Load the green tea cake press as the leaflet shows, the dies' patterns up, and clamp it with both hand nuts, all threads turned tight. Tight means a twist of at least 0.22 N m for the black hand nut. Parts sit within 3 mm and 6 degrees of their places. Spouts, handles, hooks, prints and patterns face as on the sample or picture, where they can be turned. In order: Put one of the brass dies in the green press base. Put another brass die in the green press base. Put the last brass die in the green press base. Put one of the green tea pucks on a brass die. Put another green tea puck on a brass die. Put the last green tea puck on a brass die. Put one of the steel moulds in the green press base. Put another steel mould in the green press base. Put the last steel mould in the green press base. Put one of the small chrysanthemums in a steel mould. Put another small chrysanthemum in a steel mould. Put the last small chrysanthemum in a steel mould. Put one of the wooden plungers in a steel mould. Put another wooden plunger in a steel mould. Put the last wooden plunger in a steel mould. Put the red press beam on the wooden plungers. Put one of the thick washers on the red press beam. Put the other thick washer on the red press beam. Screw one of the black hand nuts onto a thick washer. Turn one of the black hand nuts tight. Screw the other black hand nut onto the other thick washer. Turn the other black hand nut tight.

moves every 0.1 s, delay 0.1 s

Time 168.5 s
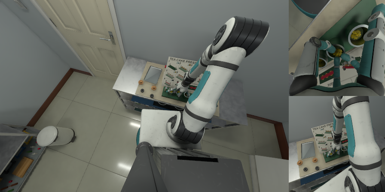C566 R576706352500600500533500594022t500481632i608465634m511516633r489515632l395466636e564547320

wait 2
Rl498499498
R501499499500499500500r500499500l499500500
Rt500499500m500501500r500501500
R500499499500500500500m501501500r499501500
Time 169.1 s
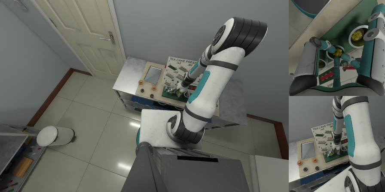C566 R576706352500600500532500595022t500481632i608465634m511516633r489515632l396466637e564548320

Rt500498500m501502500r499502500l499500500
Rt500496500i502500498m503503500r497504500l497499498
Rt500496500i503499497m503503500r497504500l495498496
R501497499i504499497l495498495
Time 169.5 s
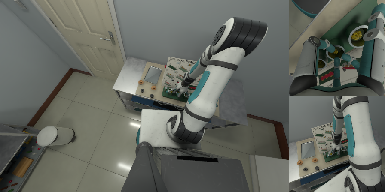C566 R576706352500600500533500595028t500478632i608465634m513518633r487518632l394466635e564548320

R501486499t500498500l495498496
R501473499500501500500
R502465498i503499497l496499496
R502464498
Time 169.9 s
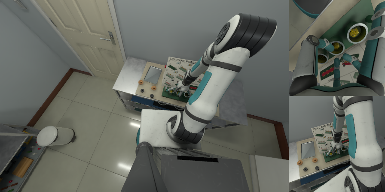C566 R576697352500600500533500594033t500475632i612464630m515520633r486520632l389464631e561541313

R502471499
R501480500
R501489500
hold
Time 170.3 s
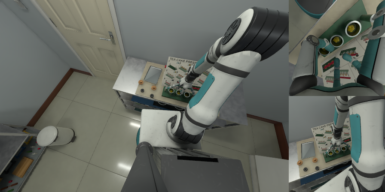C566 R577687352500600500533500594033t500475632i613463629m515520633r486520632l387464629e559536306

hold
hold
R500499499
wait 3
Rt500503502i496502504m500500502r500500502l504501504
Rt500515506i477509517m499499510r501500510l516507514
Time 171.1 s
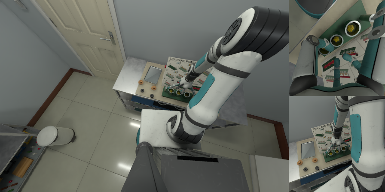C566 R577687352500600500533500594033t500475632i613463629m515520633r486520632l387464629e559536306

Rt500532506i445521527m499500518r501502518l554522527
Rt500543497i426528523m499500519r502501519l574530524
Rt500535492i433525511r502501512l567527513
Rm498498504r503498505l539515501
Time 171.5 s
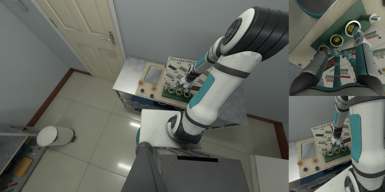C566 R577687352500600500533500594029t500511638i557485657m516523653r485524653l446487657e559536306

Rm497496500r501499501l517507498
Rt500501499i491503498m497496498r501499500l506502498
Rt500494505i487503490m495493491r505492492l505500493
Rt500485511i494499476m498497477r501495476l504496477
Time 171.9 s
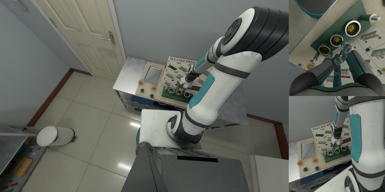C566 R577687352500600500533500594031t500524632i525496655m512518654r487522655l477499655e559536306

Rt500482512i501495460m503503462r497500459l498493459
Ri509494466m506509463r494506464l492493463
Rt500487508
Rt500492504m502506490
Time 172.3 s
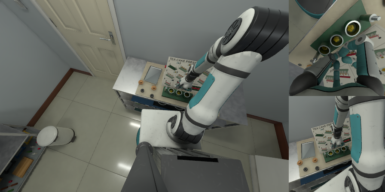C566 R577687352500600500533500594020t500506644i522493613m514519611r486519613l478493613e559536306

Rt500494503i504499497m502503497r498503497l496498497
Ri502499496r499502496l498499497
R497495500500497501500
R490487501500493501500l499500498
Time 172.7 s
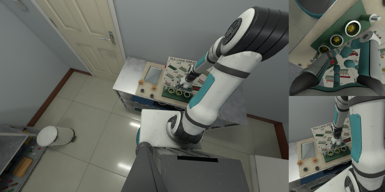C566 R576687352500600500532500595020t500500646i526492609m516522608r484522608l475492609e558535305

R479489504500488500500
R468501506500485500500
R467513507500485500500
R474521505500486500500
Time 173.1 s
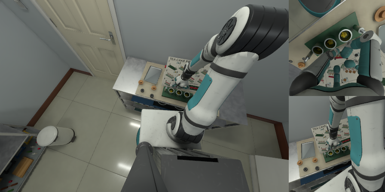C566 R566686355500600500515500599020t500500646i526492608m516522608r484522608l474492608e554534305

R484522503500488500500
R492519501501492501500
R497516500501495501500
R500516499
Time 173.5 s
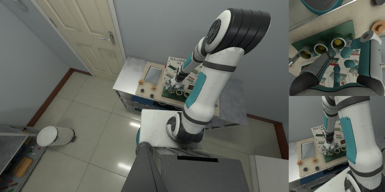C566 R560695356500600500499500600020t500500646i526492608m516522608r484522608l474492608e552540314

R501518499
R501521499
R500519499
R500514499
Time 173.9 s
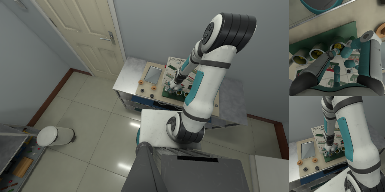C566 R560703356500600500499500600020t500500646i526492608m516522608r484522608l474492608e553544320

R500508499
hold
R500500500
R499499502
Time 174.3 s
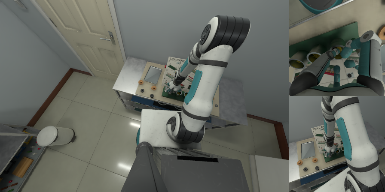C566 R560706356500600500499500600021t500501646i526492608m516522608r484522608l474492608e554547323

R498499503
Rt500499501
hold
hold
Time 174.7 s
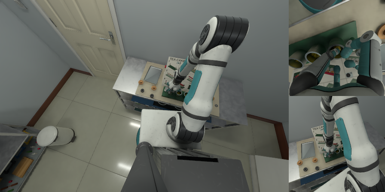C566 R559706357500600500499500600021t500501646i526492608m516522608r484522608l474492608e553548323

R501491499
R501482499t500498501
R500476499t500499500
R500474499
